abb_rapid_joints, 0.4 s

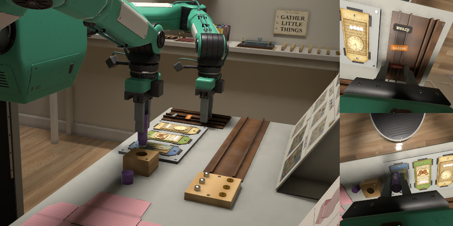R joints 113 31 -115 124 -81 69 -92, 439 -94 63, 0 0 -100, 1 100 0, 23. L joints 92 46 -99 113 87 -82 67, 525 192 20, 0 0 -100, 0 100 0, 43. Torso joints 519. Base. Camera 814 -1004 393, -31 91 -29, 94 33 5
T_ROB_R: MoveAbsJ [113.0,30.6,-115.4,124.0,-80.6,68.5,-92.3], vmax, fine, tool0;
T_ROB_R: g_MoveTo 22.7;
T_ROB_L: MoveAbsJ [91.5,45.9,-99.0,113.4,87.5,-82.1,67.4], vmax, fine, tool0;
T_ROB_L: g_MoveTo 42.7;
Set_torso [519.0];
Set_base [0.0,0.0,0.0];

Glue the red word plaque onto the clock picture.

T_ROB_R: MoveAbsJ [114.0,31.1,-114.8,124.0,-79.2,69.6,-93.1], vmax, fine, tool0;
T_ROB_R: g_MoveTo 11.9;
T_ROB_L: MoveAbsJ [93.3,45.8,-99.6,113.7,88.9,-82.3,67.6], vmax, fine, tool0;
T_ROB_L: g_MoveTo 32.8;
Set_torso [514.7];
Set_base [0.1,0.0,0.0];
